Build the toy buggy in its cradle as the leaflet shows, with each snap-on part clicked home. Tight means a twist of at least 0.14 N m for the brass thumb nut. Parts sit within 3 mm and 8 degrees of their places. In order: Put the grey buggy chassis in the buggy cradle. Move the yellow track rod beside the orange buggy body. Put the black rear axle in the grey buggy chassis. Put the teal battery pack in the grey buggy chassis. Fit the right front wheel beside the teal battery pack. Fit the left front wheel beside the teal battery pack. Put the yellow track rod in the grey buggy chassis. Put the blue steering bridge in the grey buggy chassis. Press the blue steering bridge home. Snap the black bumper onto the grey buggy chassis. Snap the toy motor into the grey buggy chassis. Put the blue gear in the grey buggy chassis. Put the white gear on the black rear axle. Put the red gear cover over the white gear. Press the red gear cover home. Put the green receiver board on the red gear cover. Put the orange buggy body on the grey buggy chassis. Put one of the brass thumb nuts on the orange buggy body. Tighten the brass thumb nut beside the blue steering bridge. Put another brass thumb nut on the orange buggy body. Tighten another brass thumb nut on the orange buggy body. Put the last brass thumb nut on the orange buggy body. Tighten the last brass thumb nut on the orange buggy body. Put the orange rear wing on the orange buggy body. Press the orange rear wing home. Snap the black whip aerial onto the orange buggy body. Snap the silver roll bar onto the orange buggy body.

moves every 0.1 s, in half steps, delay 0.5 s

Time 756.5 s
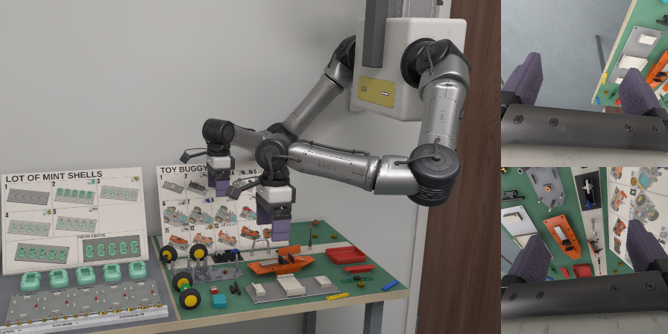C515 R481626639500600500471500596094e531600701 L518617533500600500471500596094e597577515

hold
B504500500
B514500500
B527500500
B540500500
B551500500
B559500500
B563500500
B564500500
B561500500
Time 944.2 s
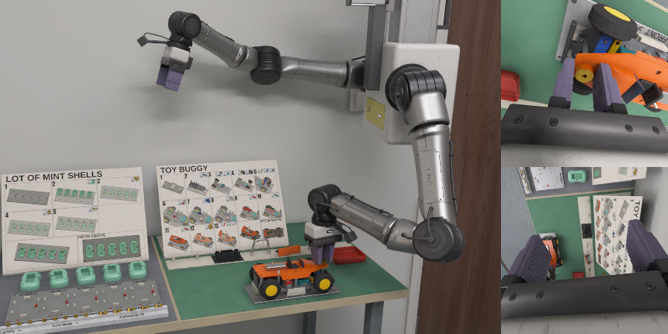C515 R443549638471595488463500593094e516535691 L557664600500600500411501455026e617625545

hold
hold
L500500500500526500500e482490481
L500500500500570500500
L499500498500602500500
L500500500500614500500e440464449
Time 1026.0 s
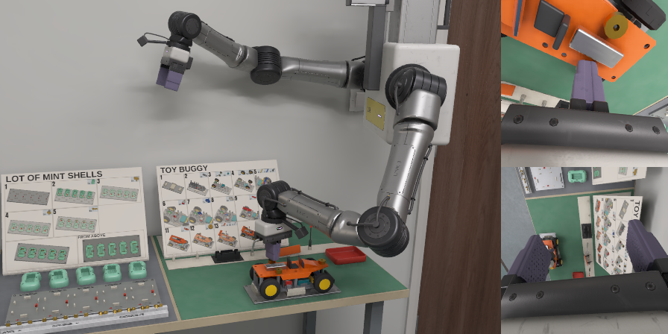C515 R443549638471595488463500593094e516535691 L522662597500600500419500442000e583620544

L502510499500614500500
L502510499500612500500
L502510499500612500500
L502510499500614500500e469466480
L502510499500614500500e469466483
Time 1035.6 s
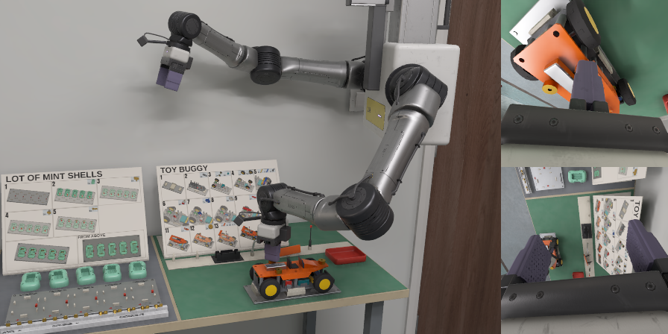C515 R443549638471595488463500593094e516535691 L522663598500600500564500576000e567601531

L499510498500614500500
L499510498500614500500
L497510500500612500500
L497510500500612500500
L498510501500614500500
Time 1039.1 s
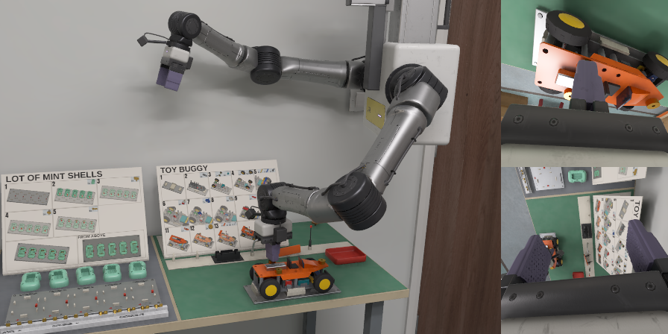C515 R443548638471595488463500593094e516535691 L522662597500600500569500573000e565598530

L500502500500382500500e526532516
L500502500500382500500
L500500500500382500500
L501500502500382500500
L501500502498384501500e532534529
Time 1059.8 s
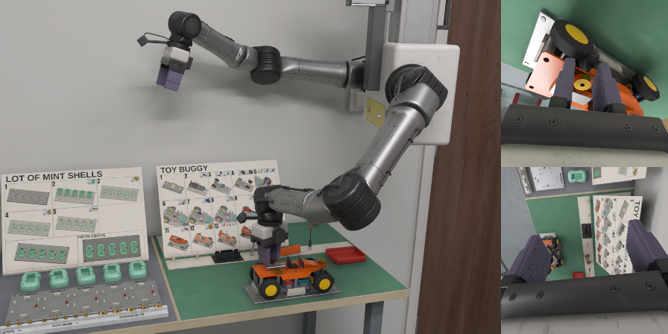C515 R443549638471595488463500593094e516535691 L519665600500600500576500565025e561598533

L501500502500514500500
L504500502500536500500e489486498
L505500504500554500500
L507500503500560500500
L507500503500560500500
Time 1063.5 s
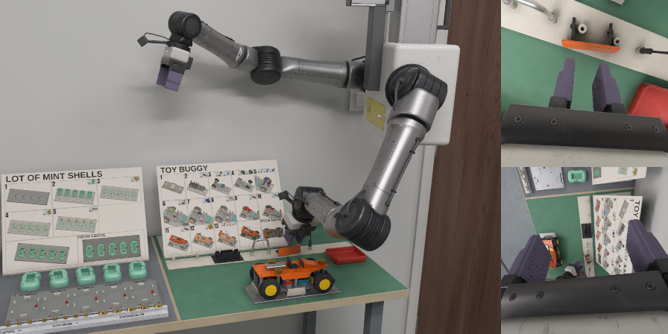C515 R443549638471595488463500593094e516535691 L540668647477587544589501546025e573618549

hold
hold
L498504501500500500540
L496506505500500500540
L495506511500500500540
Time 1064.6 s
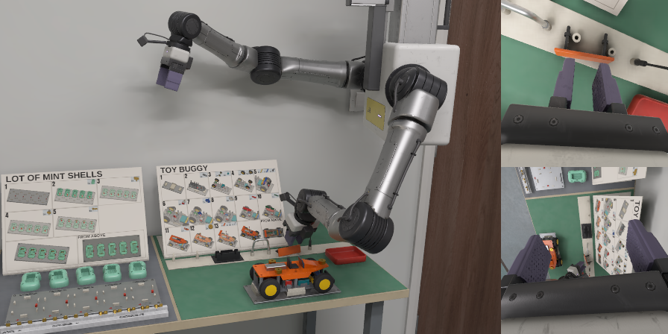C515 R443549638471595488463500593094e516535691 L540670650475586545588501548031e574620552

L495510511
L494516509
L495524506
L498530504
L501532502
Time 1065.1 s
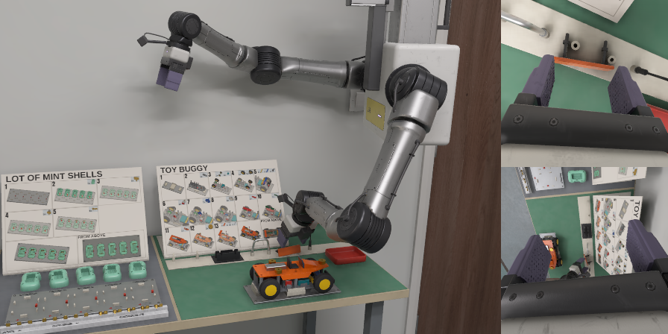C515 R443549638471595488463500593094e516535691 L538672653475586545588500548080e573621554

L500522500
L500510500
L499504498
hold
hold
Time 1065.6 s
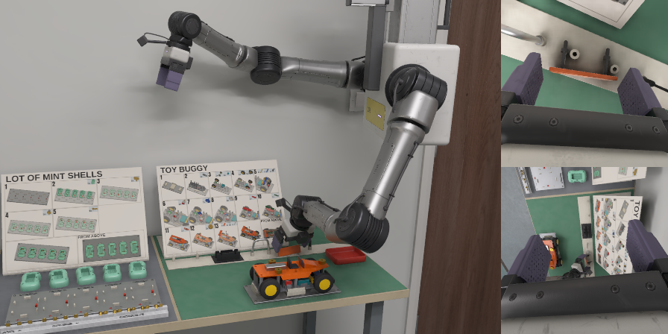C515 R443549638471595488463500593094e516535691 L538678654475586545588500548093e574623557

hold
L500500500500500500479
hold
hold
hold
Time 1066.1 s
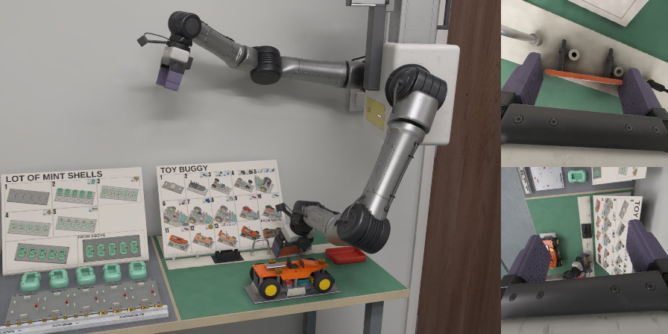C515 R443549638471595488463500593094e516535691 L538680654475586545588501548093e574623558

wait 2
L500488500
L500466500497498500500
L494450487483490490500e474486501
L490446468463476475500e454484518
L481448445452464465500
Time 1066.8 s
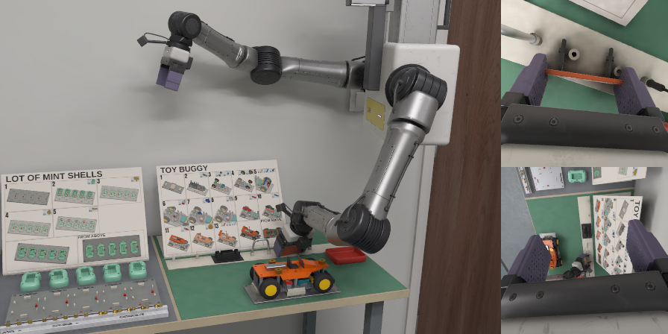C515 R443549638471595488463500593094e516535691 L538680654475586545588501548083e575623558

L473452423454454462500
L465458408464448466500
L459464399477446474500
L456470399487444485500
L455474400494444492500
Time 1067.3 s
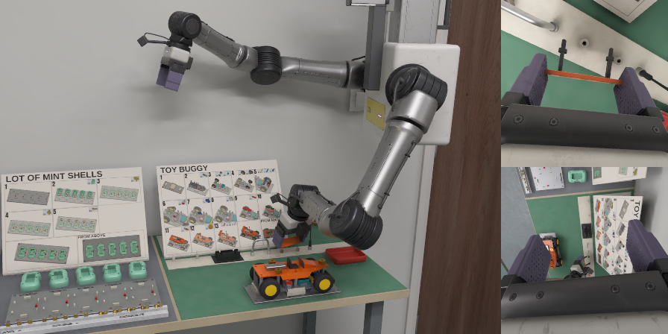C515 R443549638471595488463500593094e516535691 L536668648484596521579500561083e567620559

L455478400497444492500
L455482400496444488500
L459484402494446475500
L462486407495448457500e481472479
L469490417499454442500e456454482
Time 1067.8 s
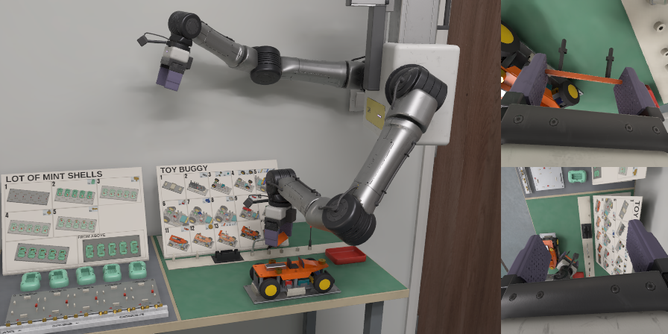C515 R443549638471595488463500593094e516535691 L524658620501600500536499593083e566615551

L475492429505460433500e438440485
L481494445507468437500e439442493
L487496460509476447500e449456504
L494498477508486463500e464472508
L496500488505492479500e480484507
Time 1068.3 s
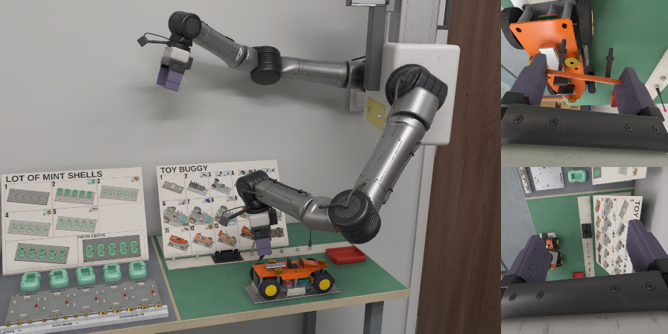C515 R443549638471595488463500593094e516535691 L515655597531595503493499600083e563608543

L498500494501496492500e490488502
hold
Le493492497
hold
L500500500502500499500
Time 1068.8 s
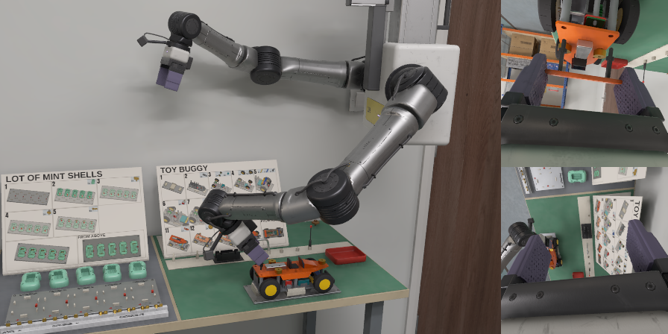C515 R443549638471595488463500593094e516535691 L512654588565574518474500596083e551597543

hold
L501500502500500500500
L500506500
L500518500
L501522502
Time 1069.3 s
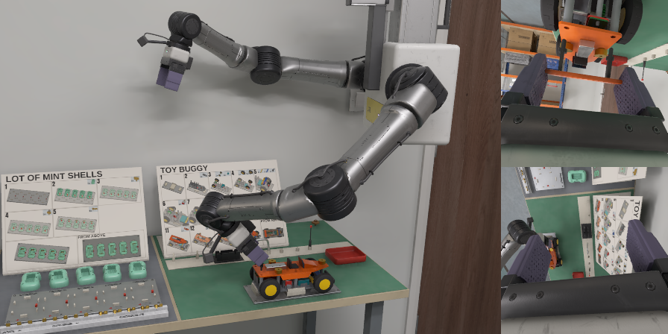C515 R443549638471595488463500593094e516535691 L512654587566573519473500596083e550596543

L501518502
L500514500
L500512500
L500508500
hold
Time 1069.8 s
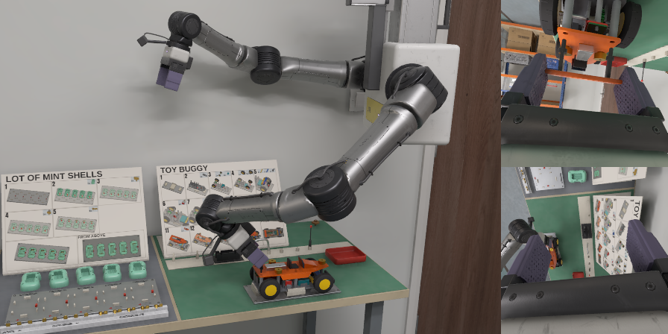C515 R443549638471595488463500593094e516535691 L512657587566573519473500596083e550597544

L500502500
hold
L500500500
hold
hold
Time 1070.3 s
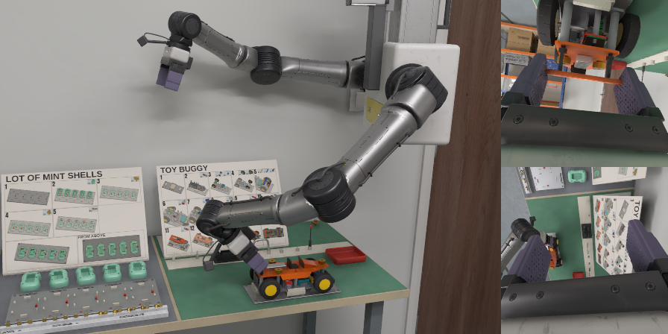C515 R443549638471595488463500593094e516535691 L512660587566573518473500596083e550598545

L500500497500498500500
L500500497500496500500
L500500497500496500500
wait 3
L500500500500500500510
L500500500500500500509
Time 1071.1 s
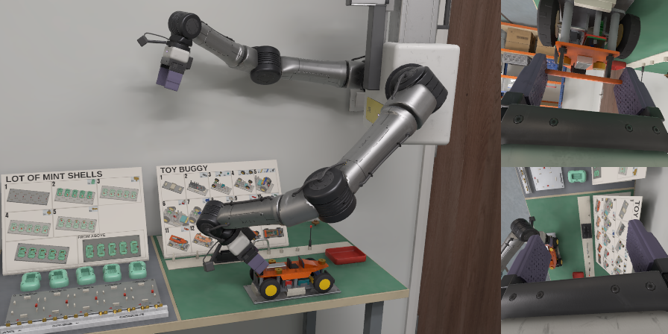C515 R443549638471595488463500593094e516535691 L512660587565573520471500596083e551598544

hold
hold
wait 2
L500492500500500503500
L500480500497500507500
L502478499493500522500
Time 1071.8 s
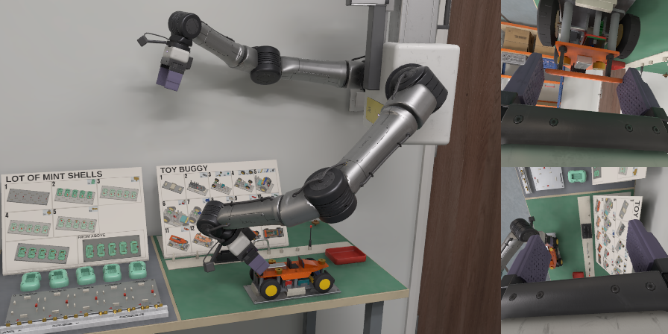C515 R443549638471595488463500593094e516535691 L512660587565573520471500596092e551598544

L502486499488500545500
L502494499482500561500
L502498499478500569500
L501498502481500564500
L500498503487500551500
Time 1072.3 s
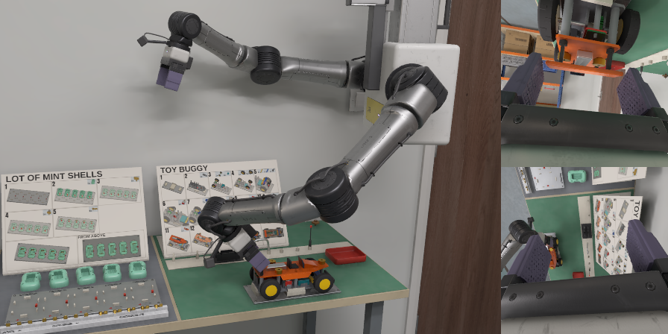C515 R443548638471595488463500593094e516535691 L512657587560578518471500596092e553596541

L498498501491500533500
L498498501495500518500
L500500500499500508500
hold
L502502499498500501500
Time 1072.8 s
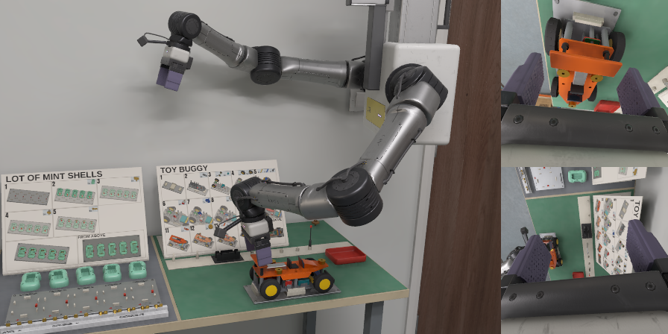C515 R443549638471595488463500593094e516535691 L512656587506600502471500596092e563593528

hold
L500500500500500500500
hold
hold
L500500500500500500460
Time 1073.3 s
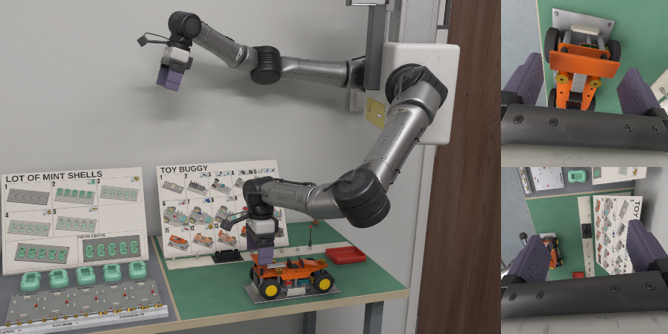C515 R443549638471595488463500593094e516535691 L512656587500600500471500596092e565593527

L500500500500500500460
L500500500500500500460
hold
L500500500500500500460
L500500500500500500468
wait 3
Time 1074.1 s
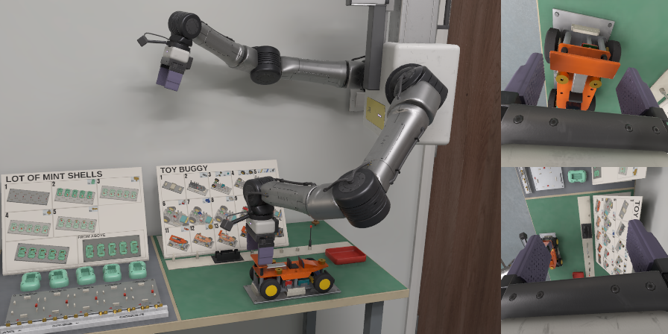C515 R443549638471595488463500593094e516535691 L512656587500600500471500596076e565593527

hold
hold
hold
L500504500
L500512500
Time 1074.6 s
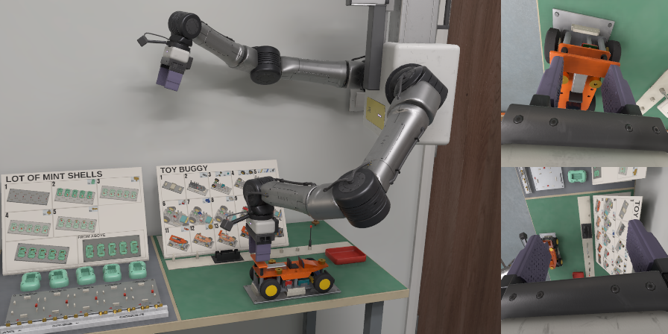C515 R443549638471595488463500593094e516535691 L512656587500600500471500596048e565594527

L501516502e497500502
L501516502
L499514498
L500516500
L500520500
L502526499
L502528499
L502528499
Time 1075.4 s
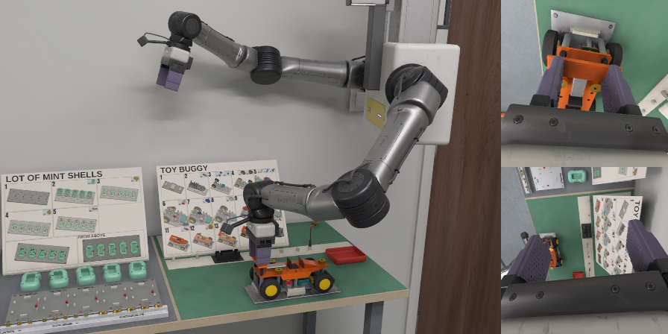C515 R443549638471595488463500593094e516535691 L512658587500600500471500596048e565594527

L502524499
L502518499
L502512499
L502504499
L502502499
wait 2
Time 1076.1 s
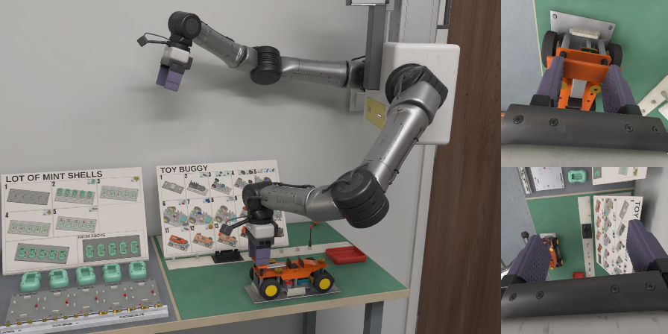C515 R443549638471595488463500593094e516535691 L512659587500600500471500596048e564594527

hold
L502488503500504500500
L508478511500512500500
L522474538500526500500
L539482566500540500500
L549490585500550500500
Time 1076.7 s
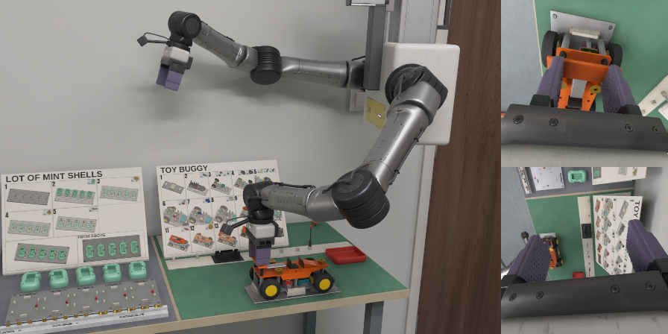C515 R443548638471595488463500593094e516535691 L512659587500600500471500596048e565594527

L554496592500554500500
L555498593500554500500e469520546
L555502593500554500500e466520553
L557504592500556500500e468522559
L557506592500556500500e468524566
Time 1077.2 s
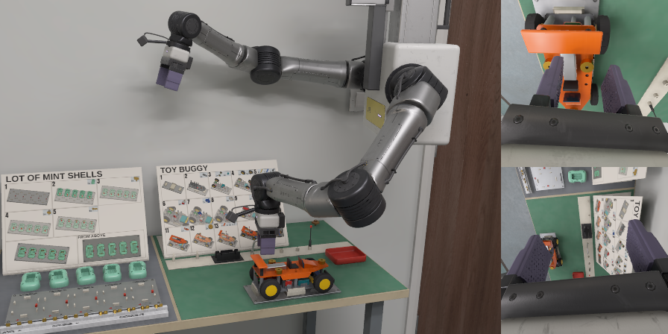C515 R443549638471595488463500593094e516535691 L519654599500600500498500600048e562595530

L557506592500554497500
L554508592500554497500
L555510593500556500500
L555510593500556500500
L557512592500554500500
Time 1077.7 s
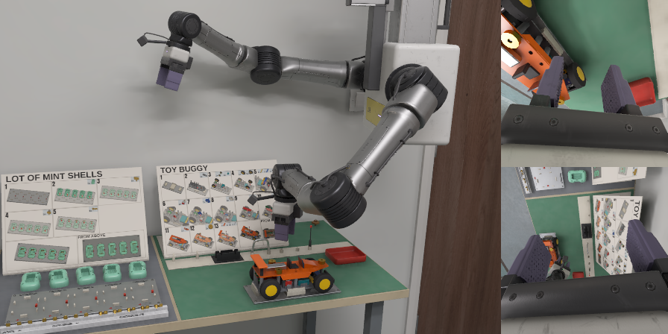C515 R443549638471595488463500593094e516535691 L534654624499600500547500588048e553601545

L553512587500552500500
L543512572500544500500
L531510554502532499500e490500558
L520508532502520499500
L510504515500510500500
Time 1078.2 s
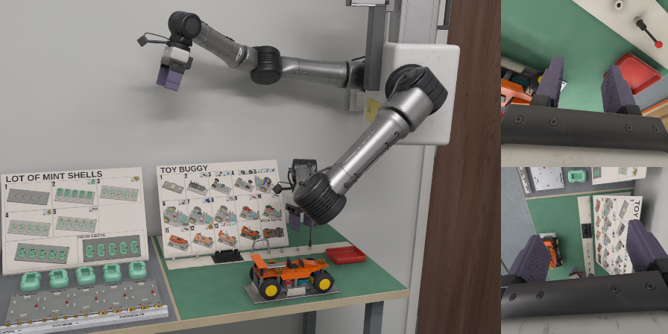C515 R443548638471595488463500593094e516535691 L551657651500600500587500550048e546607567

hold
L501500502
hold
hold
L498502504500500500474
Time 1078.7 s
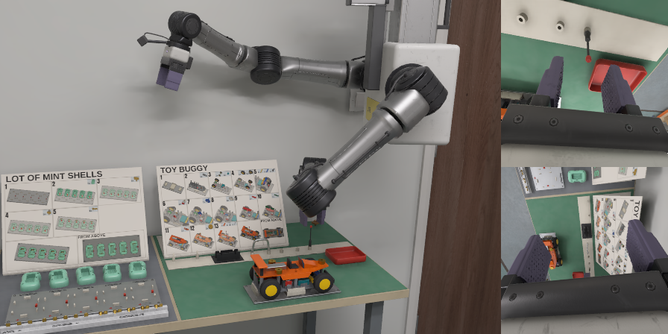C515 R443549638471595488463500593094e516535691 L557659662500600500596500530048e544608581

L497504509
L496506512
L496510512
L497524509
L497538507
L498546504
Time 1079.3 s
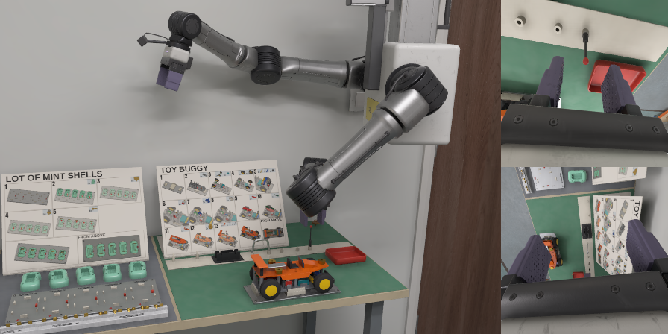C515 R443549638471595488463500593094e516535691 L556660663500600500596500530044e544608582

L500550500
L500548500
L500542500
L500528500
L500514500
